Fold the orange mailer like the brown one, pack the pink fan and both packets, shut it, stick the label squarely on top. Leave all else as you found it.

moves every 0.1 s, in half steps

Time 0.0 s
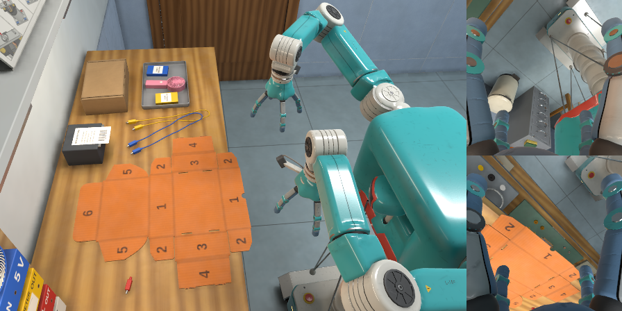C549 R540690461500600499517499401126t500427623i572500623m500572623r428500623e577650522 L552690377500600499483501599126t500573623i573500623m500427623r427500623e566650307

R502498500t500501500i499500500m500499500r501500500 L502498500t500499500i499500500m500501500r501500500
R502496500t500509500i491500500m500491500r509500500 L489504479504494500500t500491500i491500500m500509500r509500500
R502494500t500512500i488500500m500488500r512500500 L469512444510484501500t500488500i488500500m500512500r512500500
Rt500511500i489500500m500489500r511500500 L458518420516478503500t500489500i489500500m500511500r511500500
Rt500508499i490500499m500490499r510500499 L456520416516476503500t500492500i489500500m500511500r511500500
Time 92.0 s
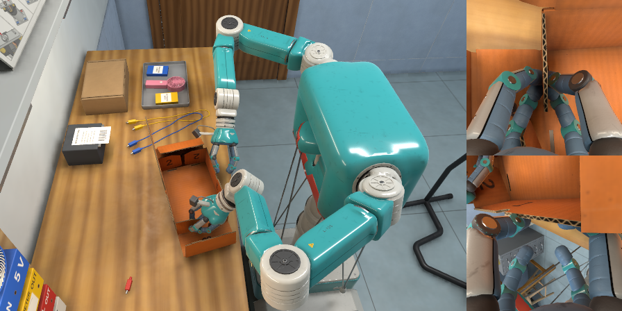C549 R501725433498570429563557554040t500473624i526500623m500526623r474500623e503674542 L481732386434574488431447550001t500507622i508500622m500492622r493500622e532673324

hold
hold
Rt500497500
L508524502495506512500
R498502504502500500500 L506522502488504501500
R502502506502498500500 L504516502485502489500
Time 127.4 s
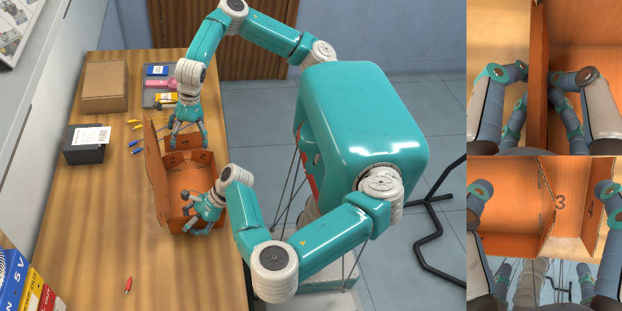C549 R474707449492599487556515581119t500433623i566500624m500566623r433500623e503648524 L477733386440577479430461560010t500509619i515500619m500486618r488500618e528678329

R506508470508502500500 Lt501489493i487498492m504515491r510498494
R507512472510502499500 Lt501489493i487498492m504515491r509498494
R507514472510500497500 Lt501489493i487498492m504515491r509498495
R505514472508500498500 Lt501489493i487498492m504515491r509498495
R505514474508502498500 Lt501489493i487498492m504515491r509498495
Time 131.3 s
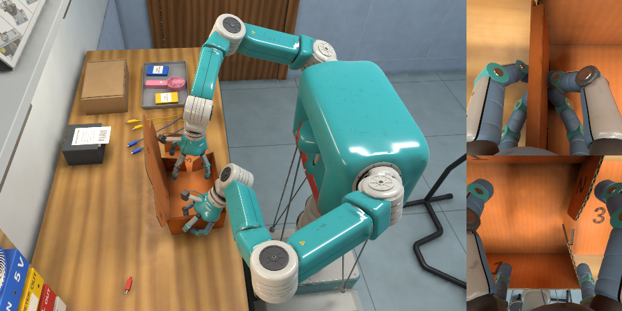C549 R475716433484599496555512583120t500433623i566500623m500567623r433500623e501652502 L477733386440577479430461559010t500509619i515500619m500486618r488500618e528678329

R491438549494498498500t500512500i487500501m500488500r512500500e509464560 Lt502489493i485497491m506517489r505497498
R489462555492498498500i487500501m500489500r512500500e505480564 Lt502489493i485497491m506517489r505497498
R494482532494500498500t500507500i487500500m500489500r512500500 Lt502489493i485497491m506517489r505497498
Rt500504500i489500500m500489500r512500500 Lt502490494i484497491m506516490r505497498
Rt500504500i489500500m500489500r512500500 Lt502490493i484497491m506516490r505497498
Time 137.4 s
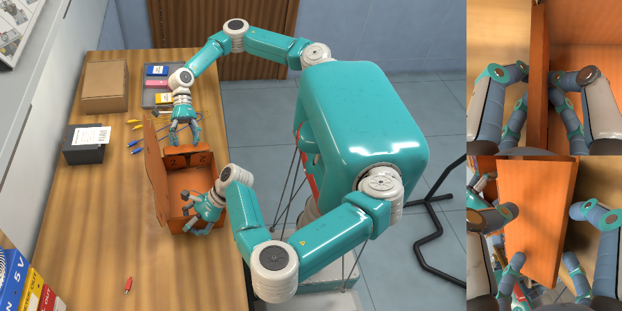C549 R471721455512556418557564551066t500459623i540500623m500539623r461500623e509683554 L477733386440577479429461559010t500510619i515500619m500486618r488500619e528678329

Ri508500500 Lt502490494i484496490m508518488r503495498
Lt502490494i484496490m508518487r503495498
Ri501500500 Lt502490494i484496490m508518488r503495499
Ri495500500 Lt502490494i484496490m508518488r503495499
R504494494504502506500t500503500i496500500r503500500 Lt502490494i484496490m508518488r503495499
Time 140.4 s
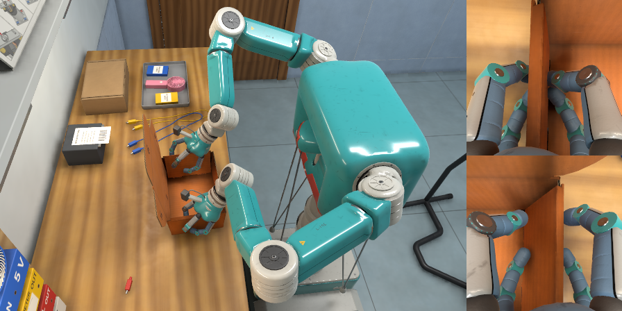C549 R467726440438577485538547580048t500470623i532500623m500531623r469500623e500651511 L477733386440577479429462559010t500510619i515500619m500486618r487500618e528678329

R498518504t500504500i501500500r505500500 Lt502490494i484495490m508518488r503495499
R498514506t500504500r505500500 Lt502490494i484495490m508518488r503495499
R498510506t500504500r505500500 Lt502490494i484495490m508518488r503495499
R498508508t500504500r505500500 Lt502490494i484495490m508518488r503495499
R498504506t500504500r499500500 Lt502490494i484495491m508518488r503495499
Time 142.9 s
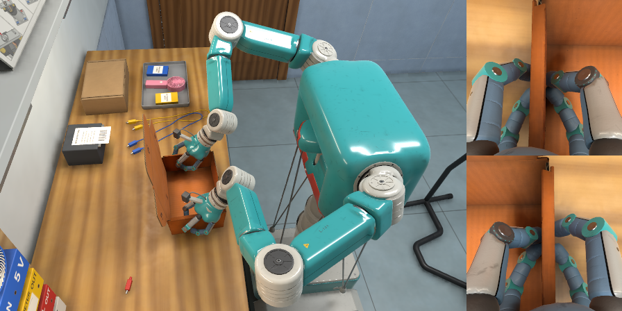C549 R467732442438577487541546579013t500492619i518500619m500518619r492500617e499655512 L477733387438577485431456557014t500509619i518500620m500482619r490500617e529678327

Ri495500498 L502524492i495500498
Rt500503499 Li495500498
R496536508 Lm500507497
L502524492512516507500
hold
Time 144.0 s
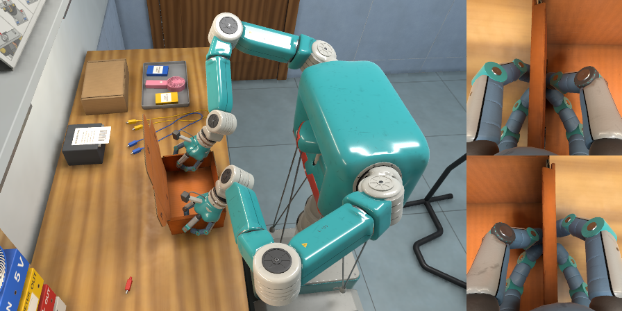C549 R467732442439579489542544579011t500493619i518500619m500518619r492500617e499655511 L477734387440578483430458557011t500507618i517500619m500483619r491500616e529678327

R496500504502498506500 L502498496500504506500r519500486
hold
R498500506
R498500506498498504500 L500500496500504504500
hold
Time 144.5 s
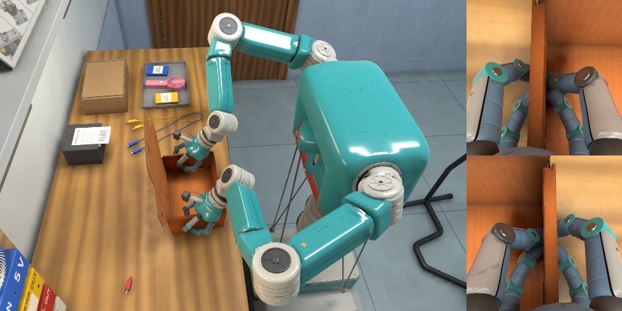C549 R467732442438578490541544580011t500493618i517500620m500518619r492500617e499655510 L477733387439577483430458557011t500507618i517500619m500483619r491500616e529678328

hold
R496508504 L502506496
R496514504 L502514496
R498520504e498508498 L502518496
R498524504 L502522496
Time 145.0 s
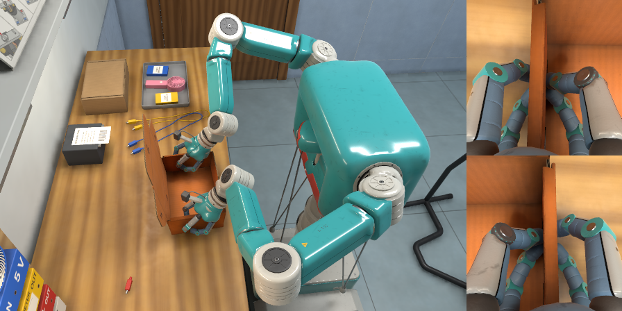C549 R467732442437577490541544580011t500493618i517500620m500518619r492500617e499655510 L477734387439577483430458557011t500507618i517500619m500483619r491500616e529678328

R498530504 L502528496
R498536504 L502532496
hold
hold
hold
R496536504502498500500t500511492i480500488m500480489r515500490 Lt500489493i482500489m500520488r513500492
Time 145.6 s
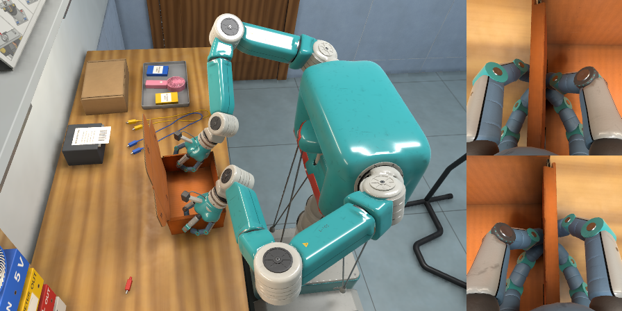C549 R466733442436576490541545580011t500493618i517500620m500518619r492500616e499655509 L477734387439577483430458557011t500507618i517500619m500483619r491500616e529678328

R496534504t500507495i486500492m500486493r510500494 L500530496498502502500t500493496i487500493m500514492r508500496
Rt500505497i490500495m500490496r506500497 L500532496t500496498i491500496m500510495r504500498
R496536504500498498500t500503499i493500497m500493498r503500500 Lt500498499i494500498m500507497r501500500
Rt500502499i495500498m500495499r501500500 L500534496t500499499i497500498m500505498r499500501
R496534504t500501500i497500499m500497500r500500501 L500534496t500500499i498500499m500503499r497500502
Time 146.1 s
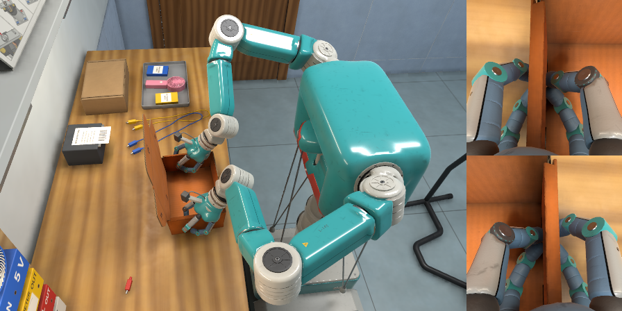C549 R466733442436577492541543580012t500492619i518500619m500517619r491500617e499656508 L477734387440578482429459558012t500509619i517500619m500483619r490500617e528678328

Rt500501500i498500500m500499500r499500501 L500534496t500501500i499500500m500502499r496500502
R496532504t500501500i499500500 Li500500501m500501500r496500502
Rt500501500i499500500m500500501r498500502 Lt500500501m500500501
Rt500500499i499500500 Lt500500501i501500500r498500501
Rm500500501
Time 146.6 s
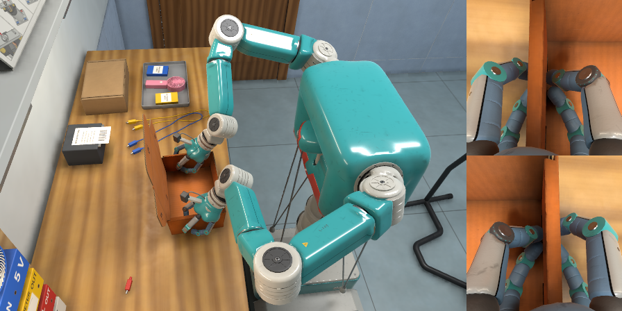C549 R467734443438578492542542580014t500491620i519500620m500519620r489500619e499656508 L477734387441579483429460558015t500511620i519500620m500482620r486500619e528678328

Rt500503500i497500500m500497500r502500500 Lt500497500i497500499m500503499r501500500
Ri497500499 L498532496499500510500
R492530504497500512500m500497499 L496534496497500516500
R490532503495500518500r501500500 L494536494495502520500t500497499m500504499r502500500
R488534503495498520500 L494538494495502522500r501500500
R488538503495498522500 L492540494495500524500
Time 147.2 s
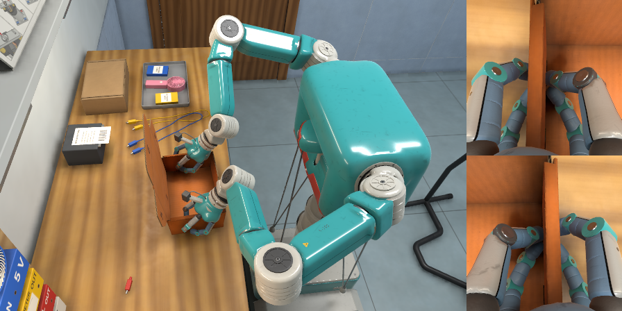C549 R466733442435576491540545580014t500492621i519500620m500519621r490500620e499656508 L477734387437576483431457558014t500509620i518500620m500481621r487500619e529679328

R488540505
L496546494495500516500
L496546494
hold
hold
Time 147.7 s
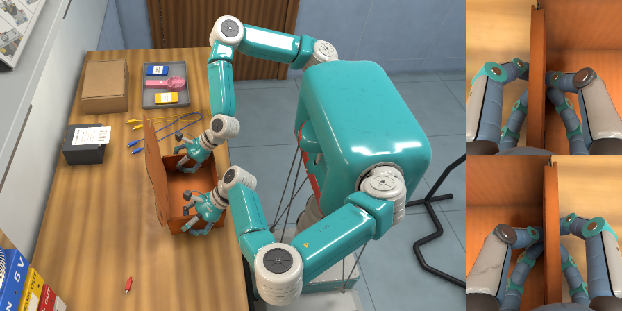C549 R466733442434574490539546580014t500492621i519500621m500520621r490500620e499657509 L476733387435574482433455558014t500508620i519500620m500481621r487500619e529679328

R492532504499498510500t500503498i495500498m500494497r503500498 L498540494496500508500t500497499i495500498m500508497r503500499
R494520504498498504500t500502498i496500498m500495498r502500498 L500534496498500502500i494500498
R496506502498498502500t500501500i498500500m500499500r501500500 L502528496498500500500
R496494502498496500500t500499500i501500500m500501500r498500501 L502522498500500502500t500496498e500506500
R496488502t500498500i502500500m500503500r497500501 L502520498500500504500m500506497
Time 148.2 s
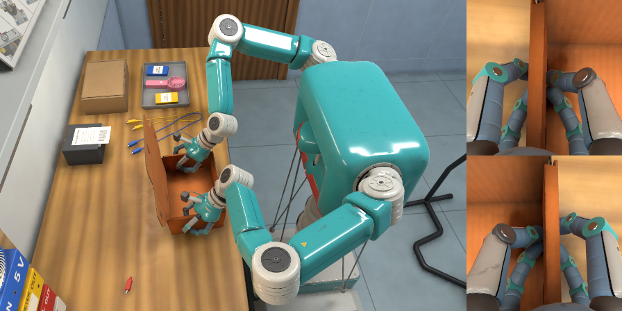C549 R466733442438578490541543580016t500491621i520500621m500520621r490500620e499656509 L477734387440578482429459558012t500509621i518500620m500484621r490500619e528678328

R498486502
R498490504498498502500
hold
R498498500i498500500m500498500
Ri496500500m500495500
Rt500501500i494500500m500494500
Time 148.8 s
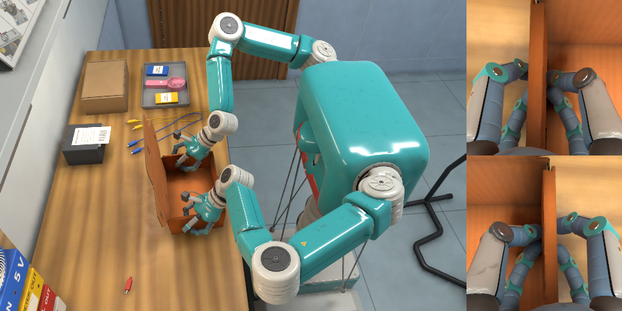C549 R466731443437577490540544580018t500489621i520500621m500520621r488500620e499655510 L477734387440578482430459558012t500509621i518500620m500484621r489500619e528677328

Rm500495500
Rt500498500i498500499m500498500r497500500
R500498500498498500500t500481501i511500501m500511501r485500502
R500496498496496500500t500475501i516500501m500516501r482500503
Rt500477500i517500501m500516500r482500502
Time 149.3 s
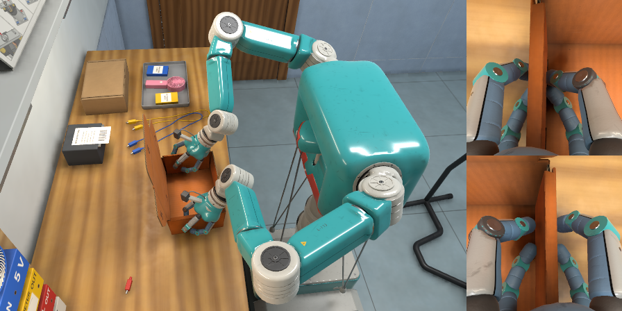C549 R466731443437576489540545580030t500479622i523500622m500523622r481500621e499655511 L477734387440578482430459558012t500509621i518500620m500484621r489500619e528677328

R500498498t500492500i508500501m500508500r486500501e502494498
R500498496t500500501i502500501m500502501r489500501
R500498496t500503501m500499501r492500501
R500498496
R500496496t500501500r499500500
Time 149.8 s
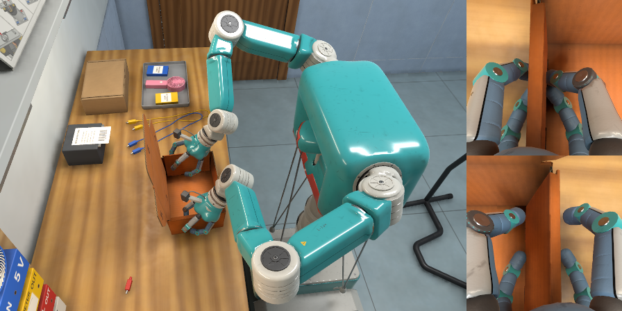C549 R466731442437576487539546580053t500467623i533500623m500533623r461500623e500654510 L477734387440578482429459558012t500509621i518500620m500484621r489500619e528677328

Rr501500500
Rr503500500
Rr504500500
Rr505500500
Rr505500500
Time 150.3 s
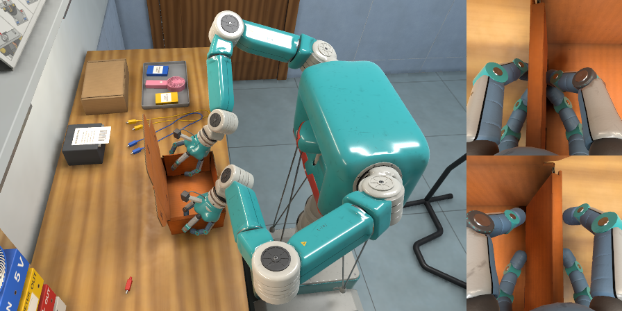C549 R466730442437576487539546580052t500467623i533500623m500533623r463500624e500653510 L477734387440578482430459558012t500509621i518500620m500484621r489500619e528677328

Rr505500500
Rr505500499
R498502498r505500499
hold
Rr504500499
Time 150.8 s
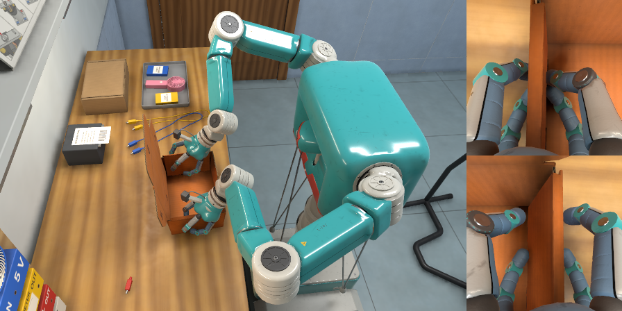C549 R466731441437576487539546580052t500467623i533500623m500533623r467500623e500654510 L477734387440578482430459558012t500509621i518500620m500484621r489500619e528677328

hold
hold
R500494498
R500490496r502500500
R500486494
R502484494
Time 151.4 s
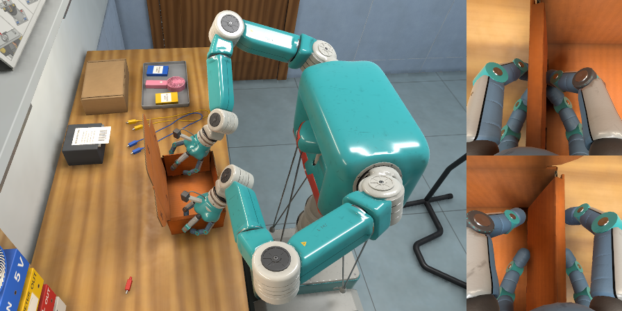C549 R466729441437576487539546580052t500467623i533500623m500533623r468500623e500653510 L477734387440578482430459558012t500509621i518500620m500484621r489500619e528677328

R502482496496498498500
R500478498492494496500r501500500
R500476500487486491500
R500474502481482483500r500500501
R500472506477480479500i499500499
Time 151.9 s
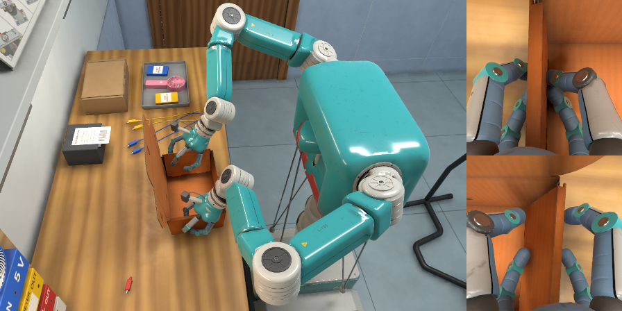C549 R467724440444579475536551578053t500467623i533500624m500534624r469500623e501651519 L477734387440578483430458558012t500509621i518500620m500484621r489500619e529677328

R502470506475480479500t500496500i503500499m500503499r495500500
R508474508475480479500t500495500i505500499m500505499r493500499
R515480509475482479500t500496500i505500500m500505499
R515488513475484479500r497500500
R511494515477486477500i501500501
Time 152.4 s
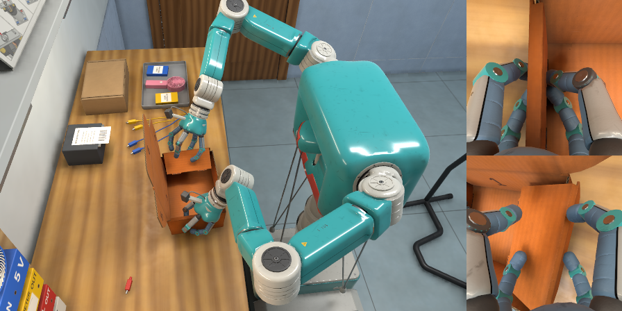C549 R470718442467578447534562571063t500462623i538500623m500540623r462500623e505653536 L477734387440578483430458558012t500509621i518500620m500484621r489500619e529677328

R505498516481488479500
R501498514487492483500m500499500
R499500512489494485500i499500500
R501502512489494485500m500498501
R499504514489496485500m500498500
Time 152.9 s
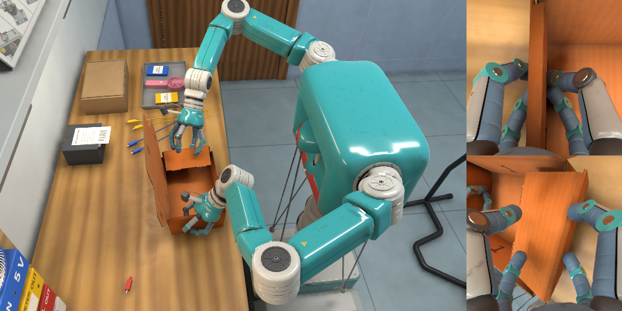C549 R472717446483574435538565565064t500462623i539500624m500540623r462500623e506660545 L477734387440578482430459558012t500509621i518500620m500484621r489500619e528678328

R497506514491496484500
R497506514491496484500i498500499m500499500
R497506514489496485500
R495508514487496485500
R493508514487496485500
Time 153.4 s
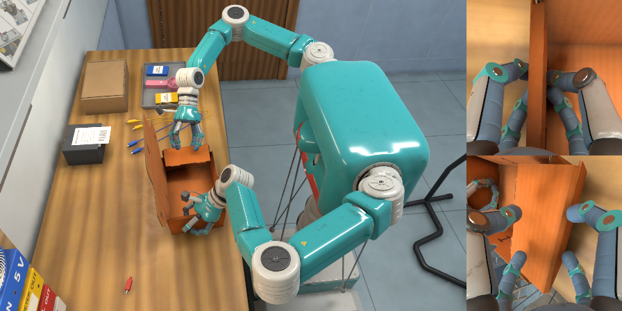C549 R471719450497568427546566559062t500462623i537500623m500538623r462500623e507670550 L477734387440578482430459558012t500509621i518500620m500484621r489500619e528677328

R495510514487496485500
R493512512487496485500
R485516517483496481500i501500501
R477518519479496477500
R469522520475498477500
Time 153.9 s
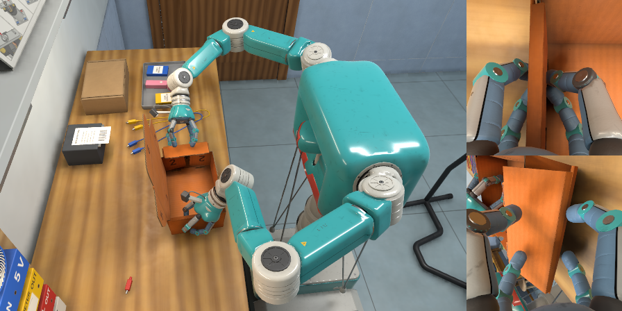C549 R468722455511555417555566551062t500462623i537500623m500538623r462500623e508683553 L477734387440578482430459558012t500509621i518500620m500484621r489500619e528677328

R463522516475498479500
R474514509485500489500
R492504502496500496500
hold
R500498498
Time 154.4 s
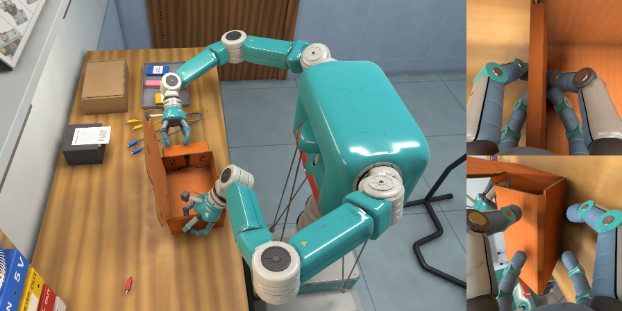C549 R463724457517543411561566543062t500462623i538500623m500538623r462500623e508692550 L477734387440578482430459558012t500509621i518500620m500484621r489500619e528677328

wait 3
R500498498
hold
hold
R478500495
R456500492498500500500
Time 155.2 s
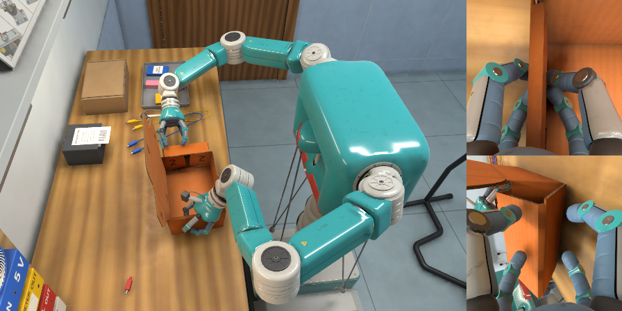C549 R460724456516543411561566543062t500462623i538500623m500538623r462500623e507692549 L477734387440578482430459558012t500509621i518500620m500484621r489500619e528678328

R449498489
R457496486
R475490481
R493484476
R503490474e495488490
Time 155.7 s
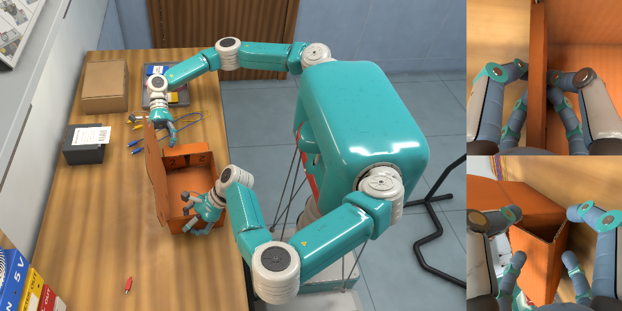C549 R453722451516542411561567543062t500462623i538500623m500538623r462500623e503693539 L477734387440578482430459558012t500509621i518500620m500484621r489500619e528677328

R507498472
R507502474
R505506478
R501504486
hold
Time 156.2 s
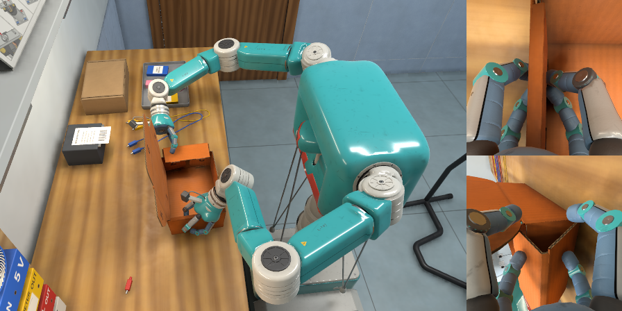C549 R454723446516542411561567543062t500462623i538500623m500538623r462500623e502692537 L477734387440578482430459558012t500509621i518500620m500484621r489500619e528677328

hold
hold
R504500494502492496500m500499500 Lt500496498i496500499m500504498r499500500
R505500488502484492500 Lt500497498i497500499m500503498
R503500486501480490500 Li498500499m500503499r498500501
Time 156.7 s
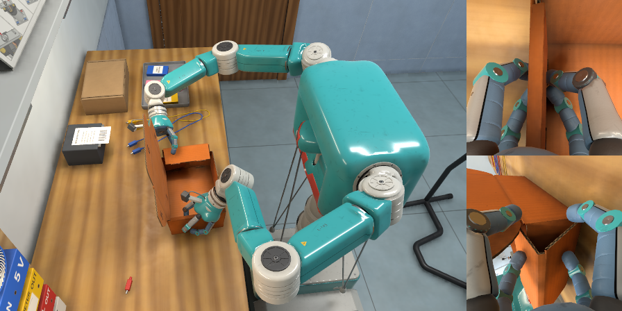C549 R455724445525542413560564548062t500462623i538500623m500538623r462500623e501692533 L477734387440578482430459558013t500509621i518500621m500483621r489500619e528677328

R503500490504480492500 Lt500498499m500502499
R508500494502488496500 Li499500499
R512500499500496498500
R514500501 Lt500498499r499500501
R512500501 Li499500500m500502499
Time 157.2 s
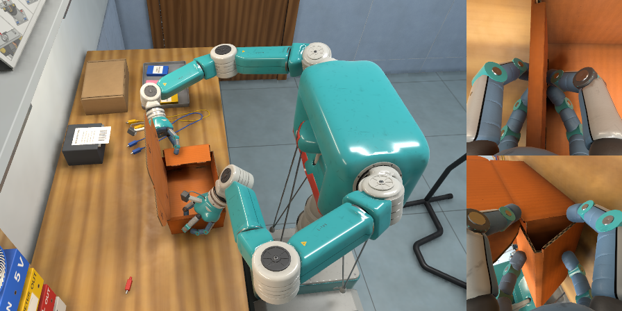C549 R457724445533542415558562553063t500462623i538500623m500538623r462500623e499692528 L477734387440578482430459558014t500510621i518500620m500483621r487500620e528677328

R512500499 L500520496r499500500
R512500499m500499500
hold
Rt500502500m500498500r501500499
hold
hold
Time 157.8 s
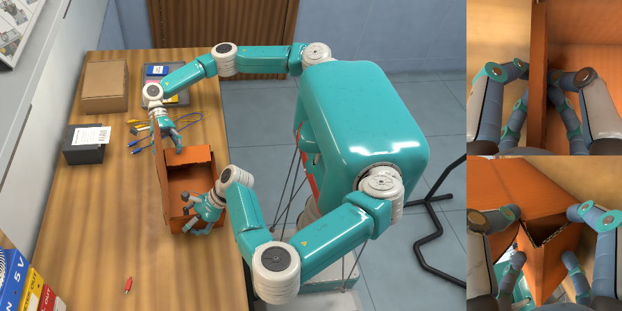C549 R459724445533542415558562553063t500461623i538500623m500538623r462500623e500693530 L477734387440578483430459558014t500510621i518500621m500483621r487500620e529677328

R508500500
R512500501500502500500
R514500501
R512498499t500503500r500500501
R508498498t500503499
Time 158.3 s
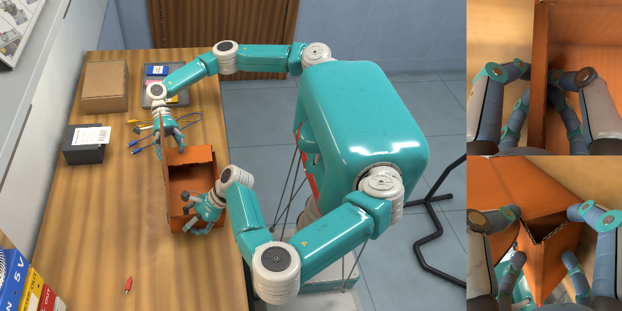C549 R461724446532542415559562552062t500462623i538500623m500537623r463500623e501693534 L477734387440578483430459558014t500510622i518500621m500483621r487500620e529677328

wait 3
Rm500499500 Lt500493496i493500497m500508496r506500497
Lt500487491i484500491m500517490r515500491
Rt500502500 Lt500484490i481500489m500520488r518500489
R502498496
R494498496500502500500 Lr515500490
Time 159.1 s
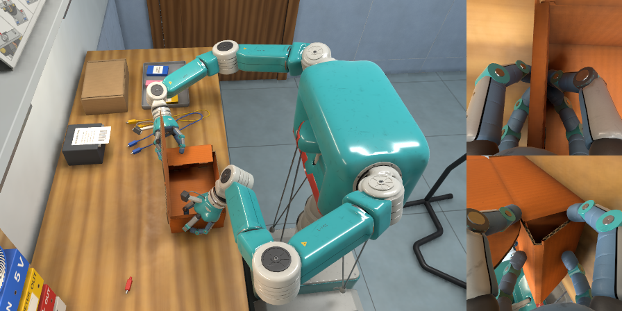C549 R461724446532542415559562552062t500462623i538500623m500538623r462500623e501693534 L477734387440578484430459558011t500509621i515500619m500485620r489500618e529677328

R486498497500504500500
hold
R496498498
hold
Rt500501501
R498498498500502500500
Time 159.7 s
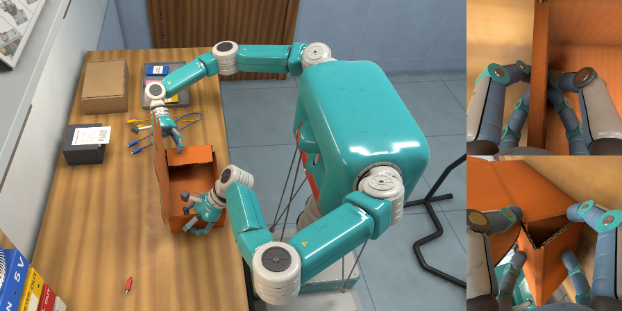C549 R459724446530542415560562552061t500463623i538500623m500538623r462500623e501693533 L477734387440578483430459558011t500509621i515500619m500485620r489500618e529677328

R492498498500504500500
R486498501
R490498499500502500500t500500499
R496498498
Rt500499500
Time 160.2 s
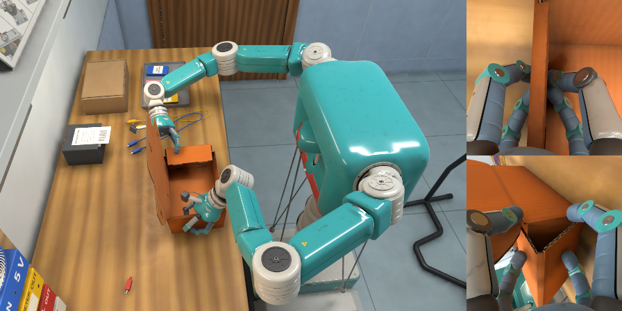C549 R457724446529542414561562550061t500464623i538500623m500538623r462500623e500693532 L477734387440578483430459558011t500509621i515500619m500485620r489500618e529677328

hold
R500498498500502502500t500499500m500497499
R498498502500508504500
R496496506498514506500
R494496508496518508500
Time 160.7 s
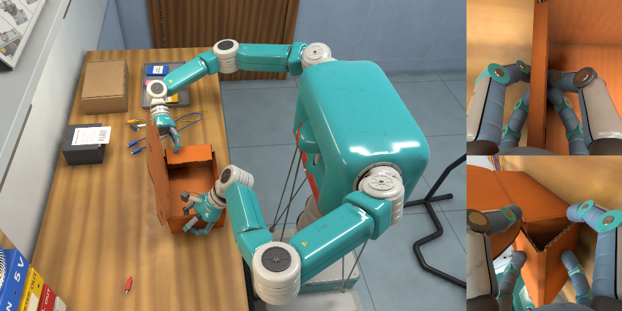C549 R457723447522542412562564547061t500463623i538500623m500537623r462500623e502692536 L477734387440578483430459558011t500509621i515500619m500485620r489500618e529677328

R494496508498516508500
R495494514500510506500m500499500
R493494522
R493496526m500500501
R495498526m500501501
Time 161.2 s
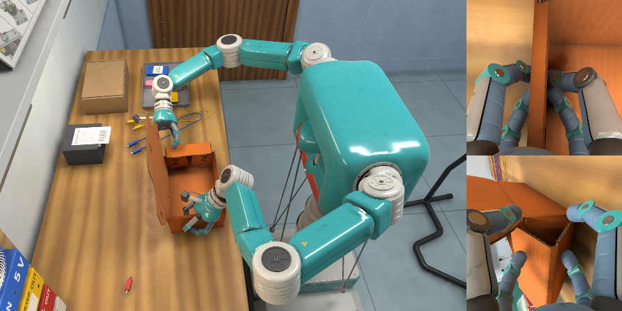C549 R455723451513543411562567541060t500463623i538500623m500536623r462500623e504692543 L477734387440578483430459558011t500509621i515500619m500485620r489500618e529677328

R497504524
R503512520m500501500
R525510515
R549502511
R565496509506500504500
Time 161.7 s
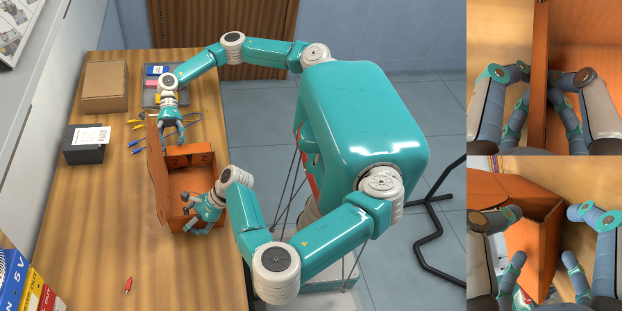C549 R460724457513543411562566541061t500463623i538500623m500537623r462500623e508692550 L477734387440578483430459558011t500509621i515500619m500485620r489500618e529677328

R568492504513500511500e522456547
R564486497521502517500e516436535
R555480487525502521500
R541480480527504523500
R525484479527504523500
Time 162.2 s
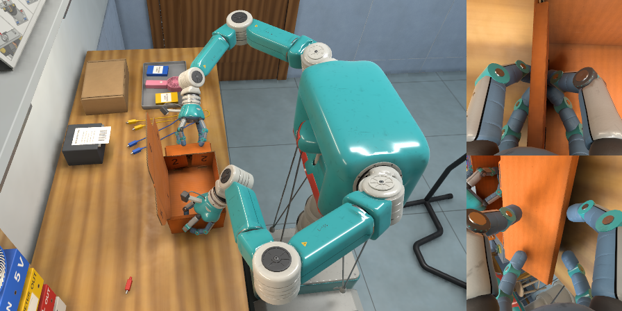C549 R476722456503561421553567553061t500463623i538500623m500538623r462500623e512675558 L477734387440578483430459558011t500509621i515500619m500485620r489500618e529677328

R513490481517502517500
R505494486509502512500
R503496488512502507500
R503496488518504507500
R502498492514504505500
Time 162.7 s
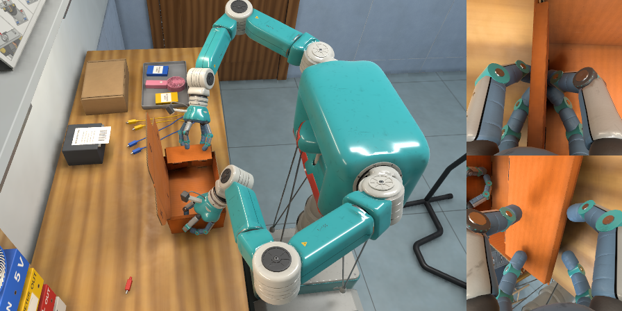C549 R478721452492572431547564561061t500463623i538500623m500538623r462500623e510662552 L477734387440578483430459558011t500509621i515500619m500485620r489500618e529677328

hold
hold
R498502494512502501500
R499502490522504505500
R501502484526508509500
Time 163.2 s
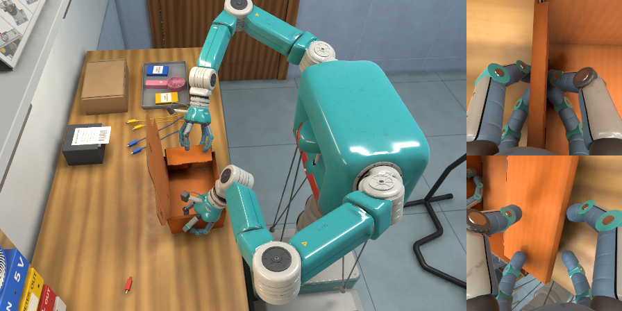C549 R478720451489578438547559566061t500463623i538500623m500538623r461500623e508657548 L477734387440578483430459558011t500509621i515500619m500485620r489500618e529677328

R501502484529508511500r501500500
R501502482529508511500
R501504480529508511500r502500500e491458436
R501504480527510511500e493460434
R499506482525510511500r502500501
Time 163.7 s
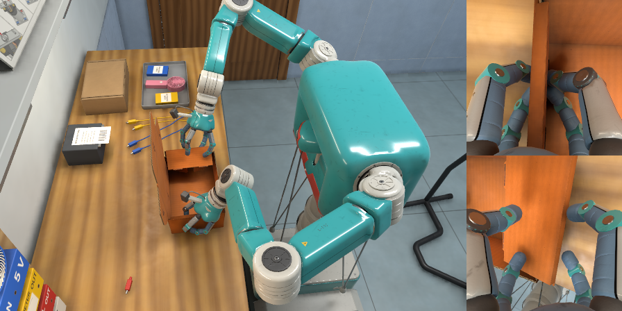C549 R479719447477589460547546575061t500463623i538500623m500538623r462500622e506645533 L477734387440578483430459558011t500509621i515500619m500485620r489500618e529677328

R497506488516506507500
Rr501500502
Rr501500502
Rr501500502
Rm500498500
Rm500497499r500500502
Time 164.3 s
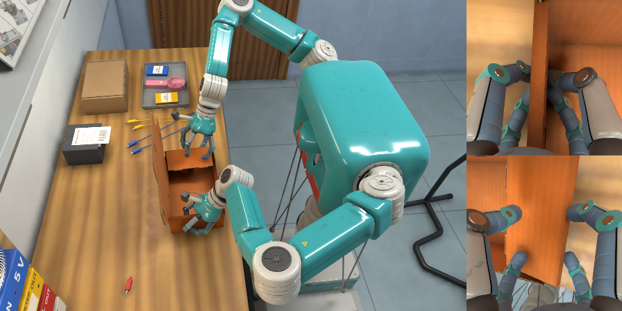C549 R479719446474590466548543577063t500463623i538500623m500539623r463500623e506642528 L477734387440578483430459558011t500509621i515500619m500485620r489500618e529677328

hold
hold
Rm500497500
Rm500496500
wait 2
Rr500500501
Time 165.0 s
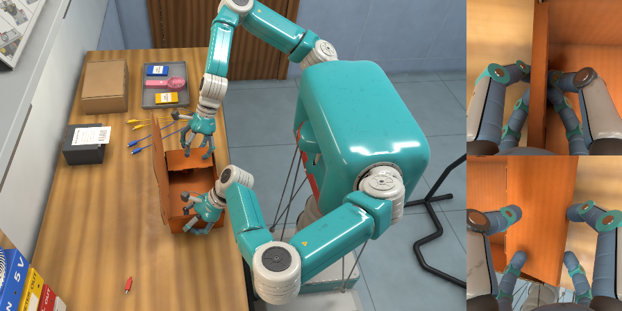C549 R479719446474590466548543576062t500463623i538500623m500539623r463500623e506642528 L477734387440578483430459558011t500509621i515500619m500485620r489500618e529677328

hold
Rm500496499
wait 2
Rm500496499
Rr499500501
hold
Rm500496500
R498510498504500502500
